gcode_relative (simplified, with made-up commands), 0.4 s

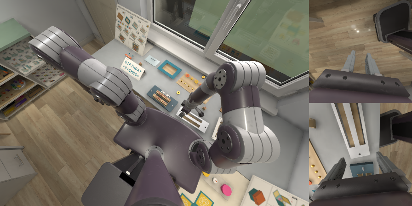R 293 -49 91, 0 1 -100, -99 13 0, 92. L 61 454 126, -1 -1 -100, -51 -86 1, 32. Base. Camera -11 30 818, 31 18 -93, 50 -87 0

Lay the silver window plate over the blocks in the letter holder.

T1 G91 G1 X-0.7 Y-78.8 Z-31.1 A0.0 B0.0 C1.3 S91.8
T2 G91 G1 X0.4 Y-0.1 Z0.0
